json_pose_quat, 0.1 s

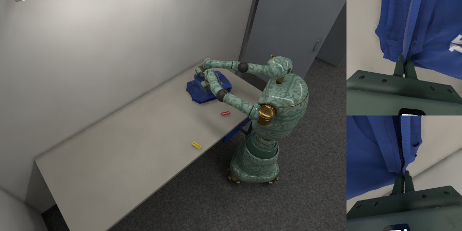R 774 -138 914, 50 7 -86, 43 85 32, 5. L 602 -15 913, 5 -5 -100, -57 -82 1, 7. Base. Camera 65 1343 2342, 35 -53 -77, -85 -53 -3
{"right": {"position": [0.774, -0.138, 0.914], "rotation": [0.241, 0.257, 0.930, 0.105], "gripper": 0.005}, "left": {"position": [0.602, -0.015, 0.913], "rotation": [0.016, 0.954, -0.297, 0.033], "gripper": 0.007}, "base": [0.000, 0.000, 0.000]}

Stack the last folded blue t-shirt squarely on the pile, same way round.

{"right": {"position": [0.780, -0.131, 0.911], "rotation": [0.262, 0.251, 0.925, 0.112], "gripper": 0.000}, "left": {"position": [0.606, -0.008, 0.911], "rotation": [0.014, 0.954, -0.297, 0.031], "gripper": 0.005}}
